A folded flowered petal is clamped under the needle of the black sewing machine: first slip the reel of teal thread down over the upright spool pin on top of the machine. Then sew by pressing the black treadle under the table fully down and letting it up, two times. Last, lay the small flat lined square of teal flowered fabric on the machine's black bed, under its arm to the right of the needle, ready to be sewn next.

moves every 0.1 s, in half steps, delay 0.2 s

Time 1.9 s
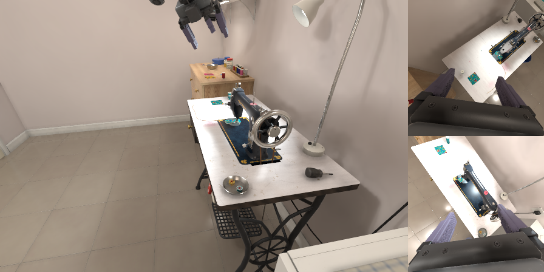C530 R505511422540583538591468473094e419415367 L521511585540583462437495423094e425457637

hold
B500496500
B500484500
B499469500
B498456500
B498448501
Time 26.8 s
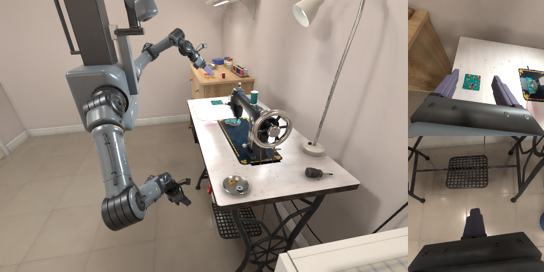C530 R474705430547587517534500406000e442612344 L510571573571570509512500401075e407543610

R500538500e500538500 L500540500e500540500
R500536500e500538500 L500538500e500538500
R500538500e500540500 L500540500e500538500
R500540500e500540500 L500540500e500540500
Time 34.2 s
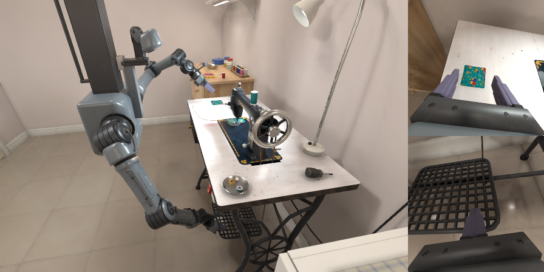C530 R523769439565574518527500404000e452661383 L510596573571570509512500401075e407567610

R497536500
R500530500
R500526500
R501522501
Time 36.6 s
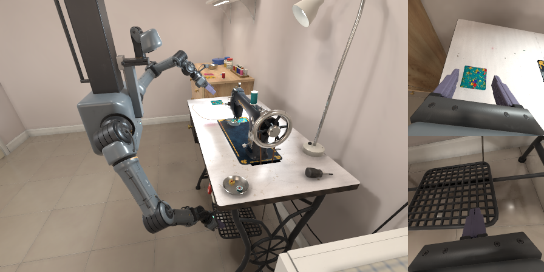C530 R518760439564574518527500404000e451656371 L514601573571570509512500401075e410570610

R437458490500500500540 L517548502
R451468494500500500540 L510536504
R470480498500500500540 L506528502
R487490499500500500531 L504514501
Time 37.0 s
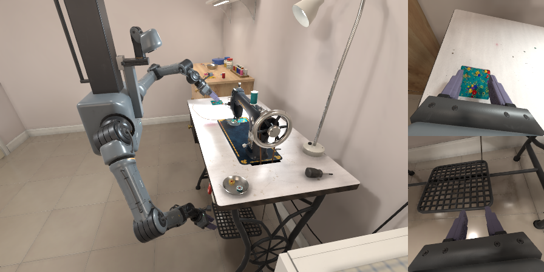C530 R504751435564575518527500404055e447651361 L519614574571570509513500401057e411574611

hold
hold
L499508499500500500490
L499508499500500500490
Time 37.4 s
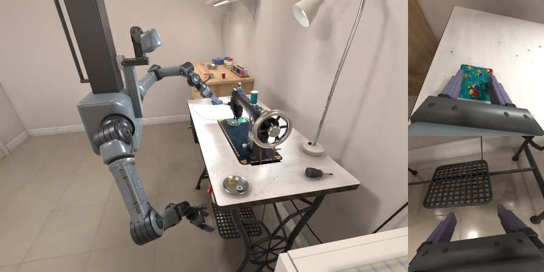C530 R501749435564574518527500404093e446651360 L520616574572569509513500401057e412574611

L499508499500500503490
L499508499500500503490
L499508499499500501490
L497508500499500501490
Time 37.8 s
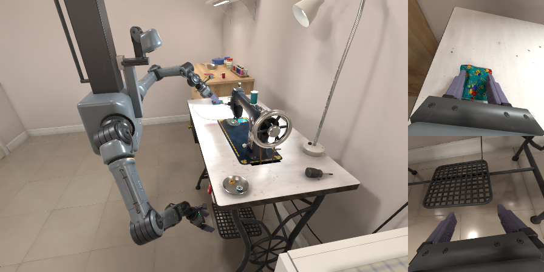C530 R501749435564574518527500404093e446651360 L520616574572569510513500401047e412574611

L497508500500500503490
L499508499500500503490
R499500499 L499508499499500501490
L499508499499500501490
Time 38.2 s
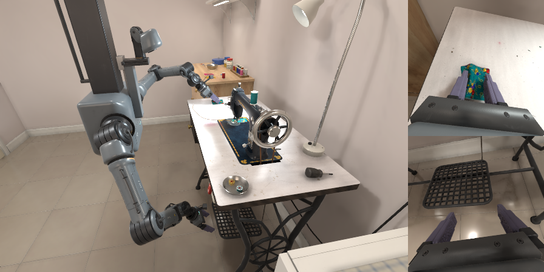C530 R501749435564574518527500404093e446651360 L520616574572569510513500401037e412574611

hold
hold
L497508497500500503490
L497508497500500503490
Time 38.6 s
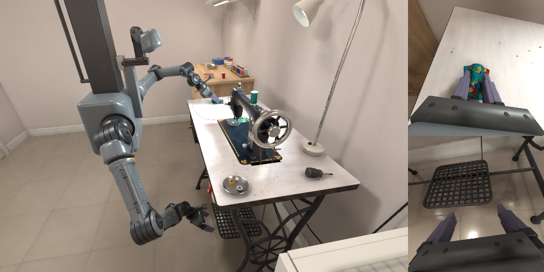C530 R501749436564574518527500404093e446651360 L520616574572569510513500401027e412574611

L499508499499500501491
L499508499499500501491
L496508499500500503495
hold
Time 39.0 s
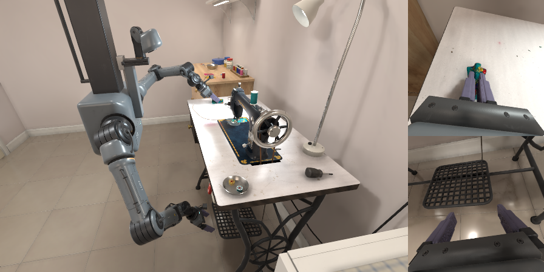C530 R501749435564574518527500404093e446651360 L520616574572569510513500401007e412574611

L499504499
L499488499
L498466496e500480497
L496444486e507470493
